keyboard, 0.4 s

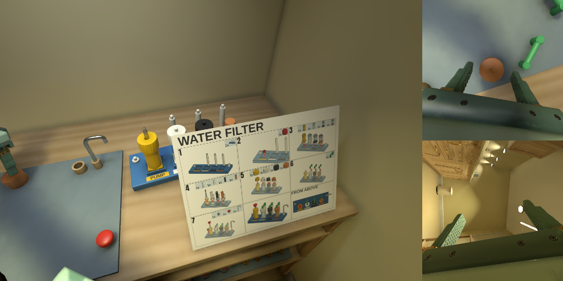R 113 681 -375, -77 -29 -57, 45 -88 -16, 110. L -612 481 366, -7 96 -27, -96 0 27, 71. Base. Camera 1425, 0 71 71, 100 0 0

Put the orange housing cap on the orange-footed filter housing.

L> a1 f1 s1
